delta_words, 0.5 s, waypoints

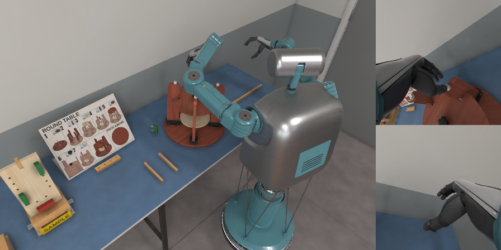R 389 837 1519, -65 74 15, -36 -47 81, 81, tips 15 -2 124, 21 95 126, 4 94 125. L 59 868 1371, 0 100 0, 88 0 -47, 21, tips 15 -29 125, 21 -65 126, 4 -65 125. Base. Camera 1216, 1 70 72, 100 -2 0

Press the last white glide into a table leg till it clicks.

R right 0 close 1t500500500i500500500m500500500 L left 8 down 17 away 3 tipaway 0 close 1t500499500i500500500m500500500
